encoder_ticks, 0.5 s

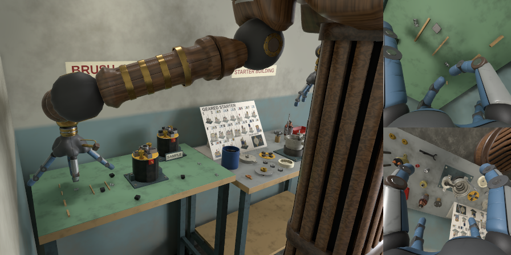R joints 107 65 -77 120 74 -113 -56, 390 -635 1061, 0 0 -100, 44 90 0, 195, tips 0 -110 179, 109 0 179, 0 109 179, -109 0 179. L joints 78 76 -104 86 76 -76 7, 611 609 857, 0 0 -100, -100 10 0, 21, tips 0 20 163, 144 0 160, 0 -20 163, -144 0 159. Torso joints 394. Base. Camera -393 791 1373, 77 -56 -31, -58 -81 3
3263,2789,1176,3419,2887,762,1408,195,0,-110,179,109,0,179,0,109,179,-109,0,179,2932,2909,869,3032,2912,1183,2124,21,0,20,163,144,0,160,0,-20,163,-144,0,159,394,0,0,2048

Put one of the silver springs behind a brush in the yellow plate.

3263,2789,1176,3419,2887,762,1408,195,0,-110,179,109,0,179,0,109,179,-109,0,179,2928,2889,861,3016,2896,1198,2122,20,0,20,163,147,0,157,0,-20,163,-146,0,157,393,0,0,2048
